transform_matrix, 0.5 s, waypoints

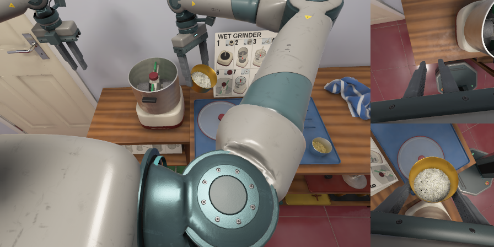R 577 -219 255, -24 -17 -96, -78 62 8, 94. L 623 246 286, 0 0 -100, 0 -100 0, 29. Base. Camera 26 -210 767, 55 6 -83, 1 -100 -6
right matrix: -0.578 -0.781 -0.236 0.577 -0.767 0.619 -0.168 -0.219 0.277 0.083 -0.957 0.255; gripper: 0.094
left matrix: 1.000 0.002 -0.003 0.623 0.002 -1.000 0.000 0.246 -0.003 0.000 -1.000 0.286; gripper: 0.029
base: 0.000 0.000 0.000

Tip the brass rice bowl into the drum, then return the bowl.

right matrix: -0.511 -0.854 -0.094 0.645 -0.853 0.518 -0.069 -0.081 0.108 0.045 -0.993 0.263; gripper: 0.084
left matrix: 1.000 0.001 -0.003 0.623 0.001 -1.000 -0.002 0.246 -0.003 0.002 -1.000 0.286
